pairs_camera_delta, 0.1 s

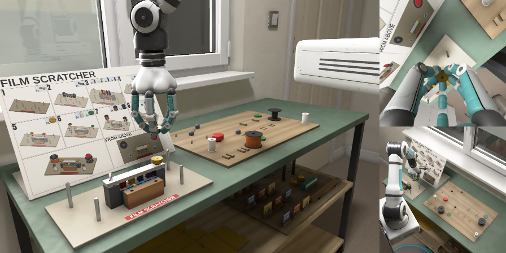R -80 1 702, 3 95 30, 46 25 -85, 20, tips 0 -19 147, 18 -6 147, 11 14 147, -11 14 147, -18 -6 146. Base. Camera 1103, -2 -96 -29

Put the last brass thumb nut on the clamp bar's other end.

position x=-33 y=+17 z=-54 rotation rx=-0.8 ry=-18.7 rz=-5.4 grip=-15 thumb thumb_x=+0 thumb_y=+13 thumb_z=-7 index index_x=-16 index_y=+7 index_z=-9 middle middle_x=-8 middle_y=-15 middle_z=-9 ring ring_x=+10 ring_y=-13 ring_z=-9 little little_x=+13 little_y=+3 little_z=-7 | base forward=+0 left=+0 turn_left=+0.0
